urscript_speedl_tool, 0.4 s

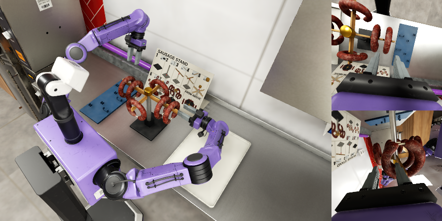R 119 875 779, -80 1 60, -60 2 -80, 45. L -145 732 994, -19 95 -25, -80 0 60, 41. Base. Camera 1104, 3 75 66, 100 -4 0

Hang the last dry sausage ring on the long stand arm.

speedl(in_tool([0.001, 0.000, -0.146, 0.00, 0.00, 0.00]), a=5) # right
rq_move(132) # right
speedl(in_tool([0.000, 0.000, 0.000, 0.00, 0.00, 0.00]), a=5) # left
rq_move(144) # left
set_base([0.000, 0.000, 0.000])
